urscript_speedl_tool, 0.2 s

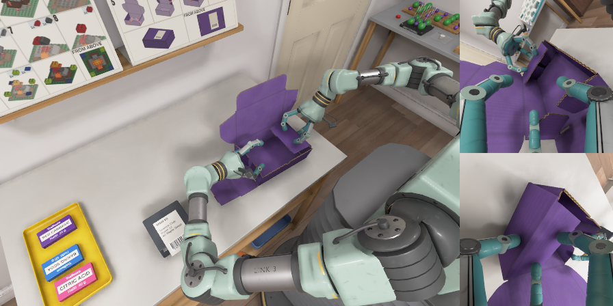R 254 748 642, -47 83 -28, -69 -55 -47, 60, tips 0 -36 138, 36 24 142, -31 18 138. L 103 722 530, 77 24 59, 44 48 -76, 77, tips 0 45 146, 43 -25 146, -37 -26 146. Base. Camera 1624, 2 80 59, 100 -2 0

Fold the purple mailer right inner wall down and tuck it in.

speedl(in_tool([0.001, -0.016, 0.046, 0.60, 0.00, -0.02]), a=5) # right
rq_move(165) # right
set_thumb([0.000, -0.022, 0.027]) # right
set_index([-0.023, -0.014, -0.025]) # right
set_middle([0.003, -0.003, -0.006]) # right
speedl(in_tool([0.000, 0.000, 0.000, 0.00, 0.00, 0.00]), a=5) # left
rq_move(106) # left
set_thumb([0.000, 0.000, 0.000]) # left
set_index([0.000, 0.000, 0.000]) # left
set_middle([0.000, 0.000, 0.000]) # left
set_base([0.000, 0.000, 0.00])
